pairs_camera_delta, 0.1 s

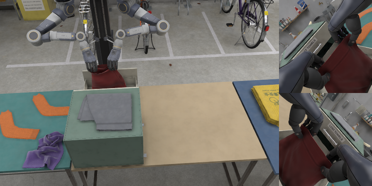R -319 -169 1763, 9 78 61, 47 51 -72, 1, tips 17 43 122, 21 60 125, 4 59 125, -13 55 122, -28 57 109. L -195 -179 1766, -3 79 61, 37 -56 74, 1, tips 17 -44 121, 21 -61 125, 4 -60 124, -12 -56 122, -27 -57 109. Base. Camera 2181, -2 -70 -71

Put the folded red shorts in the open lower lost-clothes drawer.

R: position x=+1 y=+18 z=+5 rotation rx=+0.0 ry=+0.0 rz=-0.1 grip=-1 thumb thumb_x=+1 thumb_y=+13 thumb_z=-6 index index_x=-1 index_y=-12 index_z=-4 middle middle_x=+0 middle_y=-4 middle_z=-1 ring ring_x=+0 ring_y=+0 ring_z=+0 little little_x=+0 little_y=+1 little_z=+0 | L: position x=+2 y=+18 z=+5 rotation rx=-0.1 ry=+0.0 rz=+0.0 grip=-1 thumb thumb_x=+0 thumb_y=-12 thumb_z=-5 index index_x=+0 index_y=+11 index_z=-4 middle middle_x=+0 middle_y=+4 middle_z=-1 little little_x=+0 little_y=+0 little_z=+0 | base forward=+0 left=+0 turn_left=+0.0
